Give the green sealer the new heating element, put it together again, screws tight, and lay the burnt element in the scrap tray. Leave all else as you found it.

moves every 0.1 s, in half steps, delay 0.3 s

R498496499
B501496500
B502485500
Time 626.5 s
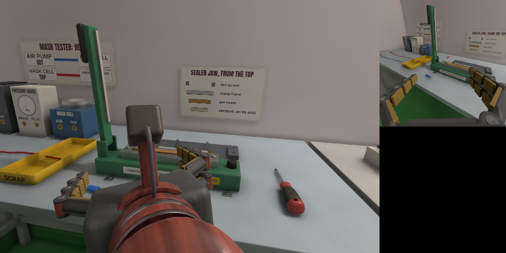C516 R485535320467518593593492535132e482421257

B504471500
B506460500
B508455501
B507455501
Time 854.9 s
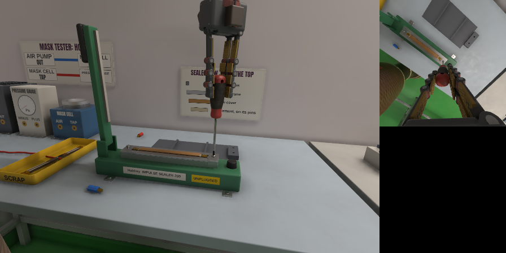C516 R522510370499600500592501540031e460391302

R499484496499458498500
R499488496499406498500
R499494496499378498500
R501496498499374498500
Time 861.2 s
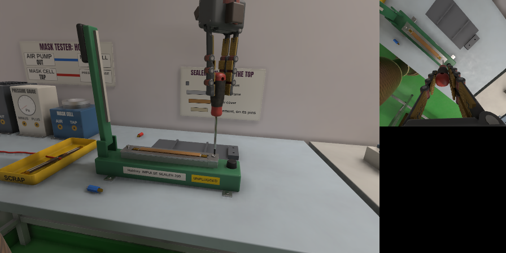C516 R522509370501600500575500566031e459390301

R499496498499372498500
R498496501499372498500
R498496501500374500500
R498496501500374500500
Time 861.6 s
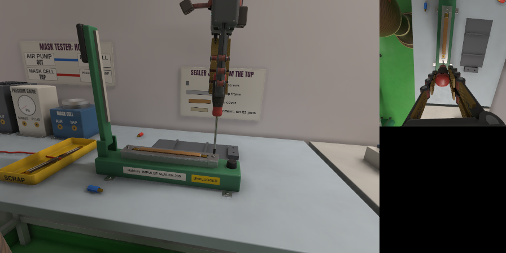C516 R522509370500600500496500600031e460390301

R500498500499372498500
R498496501501372498500
R496496499499372498500
R496496499499374498500
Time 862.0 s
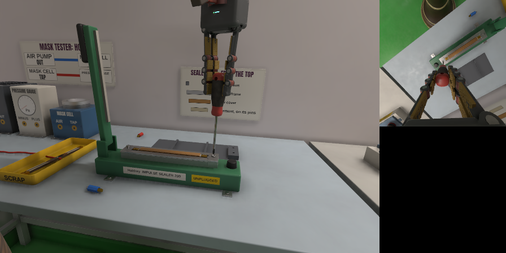C516 R522509371500600500419500559031e460391302

R496498499499374498500
R496496499500374500500
R495496497500372500500
R495496497499372498500
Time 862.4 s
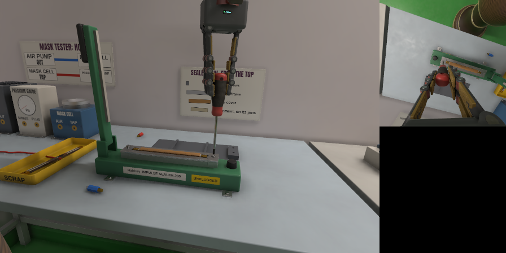C516 R522509371500600500404500473031e460391302

R495496497501372498500
R495496497501382498500
R494504495500424500500
R497510497500476500500
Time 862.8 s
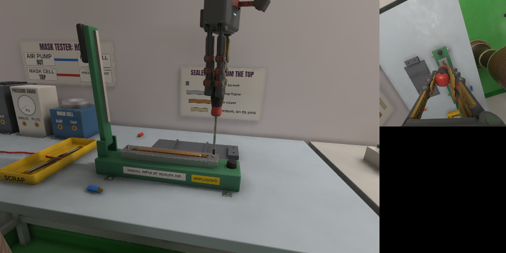C516 R522509371500600500461500408031e460391302

R499508498500542500500
R499504498500592500500
R501504498501618502500
R501502498501624502500
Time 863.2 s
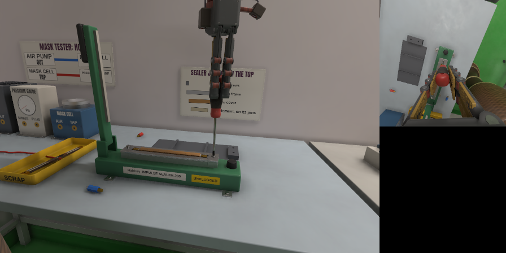C516 R521510371500600501515501401031e460391302

R501502498501624502500
R499502498501624502500
R499502496501624502500
R499502496501626502500
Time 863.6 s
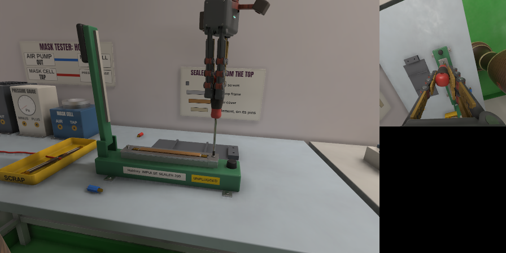C516 R522510371500600500446500416031e460391302

R499502496501626502500
R498502494501624502500
R498502494502624499500
R498502494502624499500
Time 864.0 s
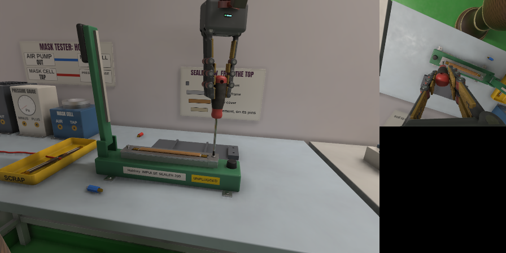C516 R522511371500600500401500487031e461391302

R498502494502626499500
R498502494502626501500
R496502495502624499500
R496502495502624499500
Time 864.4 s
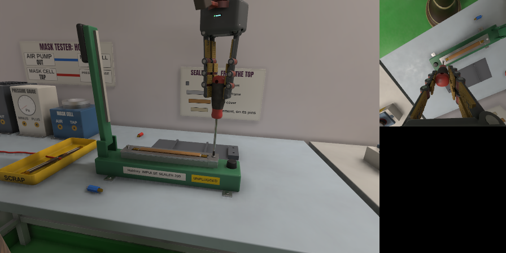C516 R522511370500600500426500567031e461391302

R495502497502624499500
R497502497502626499500
R497502497500626500500
R497502497502624499500
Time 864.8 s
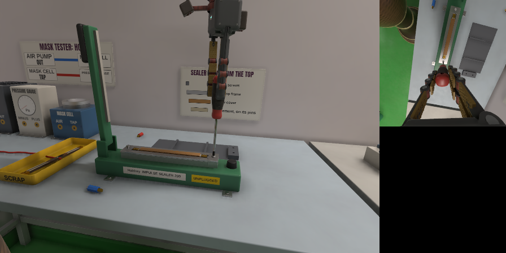C516 R522511370500600500503500600031e461391302

R495502497502624499500
R495502497500616500500
R498502499500578500500
hold
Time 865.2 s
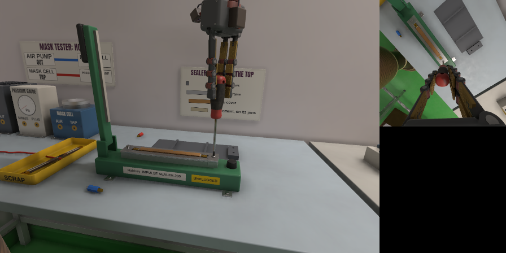C516 R522511370499600500578501563031e461391302

R499502496499508498500
hold
hold
R499502498499538498500
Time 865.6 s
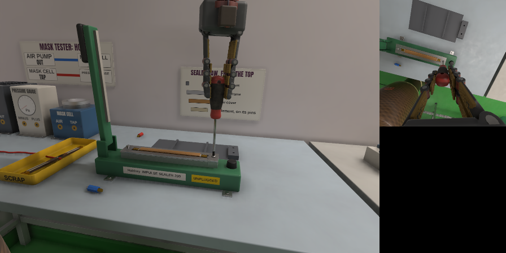C516 R521511370499600500599501513031e460391302

R498502499500574500500
R498502499500594500500
R498502499500590500500
R498502499500560500500
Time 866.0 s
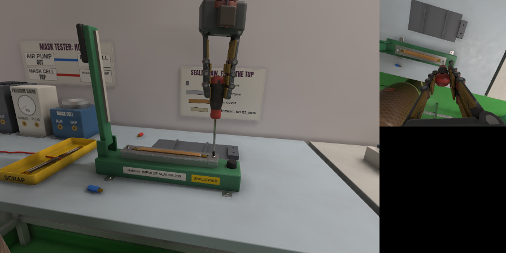C516 R521511370500600500600500505031e460391302

hold
R499502496499510498500
hold
R499502496
